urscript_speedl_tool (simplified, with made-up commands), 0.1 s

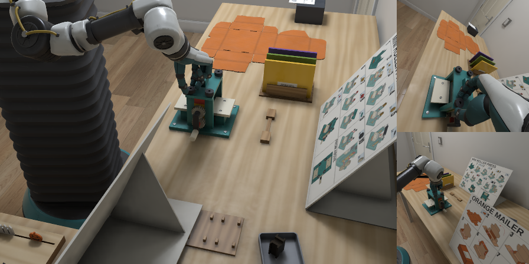R -28 582 950, 0 100 -1, 64 1 77, 22, tips 15 28 125, 24 66 125, 7 65 126, -10 40 66, -21 39 59. Base. Camera 720, -1 61 79, 100 1 0

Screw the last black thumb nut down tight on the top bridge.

speedl(in_tool([-0.011, 0.003, 0.001, 0.02, -0.09, -1.97]), a=5)
rq_move(218)
set_thumb([-0.001, 0.020, -0.001])
set_index([0.000, -0.023, 0.000])
set_middle([-0.001, -0.031, -0.001])
set_ring([0.000, 0.000, 0.000])
set_little([0.000, 0.000, 0.000])
set_base([0.000, 0.000, 0.00])
